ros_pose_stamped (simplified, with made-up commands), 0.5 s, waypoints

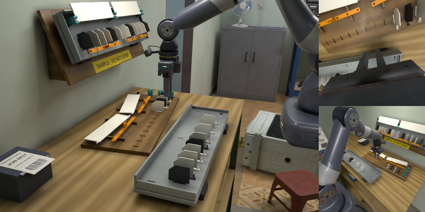R 575 91 137, -1 0 -100, 8 -100 0, 23. Base. Camera 265 1096 467, 30 -89 -34, -94 -33 2
pose: {position: {x: 0.5752, y: 0.0906, z: 0.1371}, orientation: {x: -0.999, y: -0.042, z: 0.005, w: 0.000}}
gripper: {position: 0.0234}
base: {forward: 0.0000, left: 0.0000, turn_left: 0.000}

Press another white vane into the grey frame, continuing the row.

pose: {position: {x: 0.6437, y: -0.0104, z: 0.1036}, orientation: {x: -0.999, y: -0.054, z: 0.004, w: 0.001}}
